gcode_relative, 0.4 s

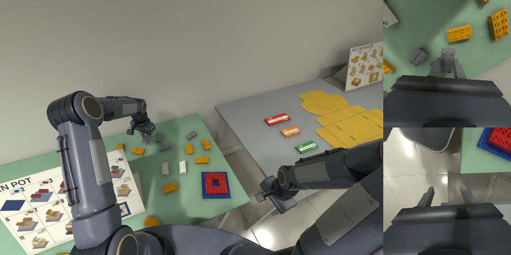R 290 -263 91, 0 0 -100, 86 50 0, 66. L 572 305 70, 1 0 -100, 31 95 1, 30. Base. Camera 52 9 759, 67 7 -74, 10 -99 0

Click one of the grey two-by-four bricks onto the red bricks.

T1 G91 G1 X0.0 Y-0.3 Z-0.1
T2 G91 G1 X-58.4 Y-95.9 Z2.6 A-0.2 B0.2 C6.5 S0.7
